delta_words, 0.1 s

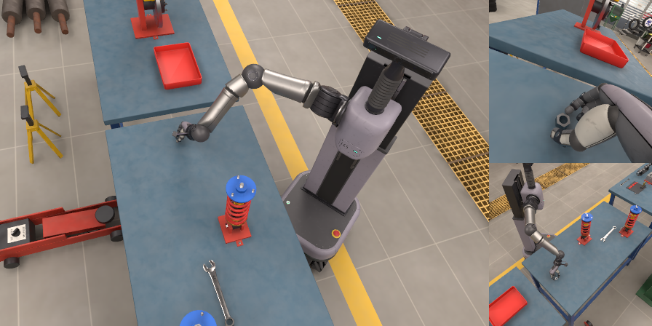R -157 1337 992, -47 88 -4, -7 0 100, 17, tips 13 19 104, 13 60 105, 5 37 62, -8 34 56. Base. Camera 1349, 8 83 55, 100 -9 0

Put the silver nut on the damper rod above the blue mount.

R down 1 away 1 tipaway 0 close 6t499504500i500497500m500500500r500500500
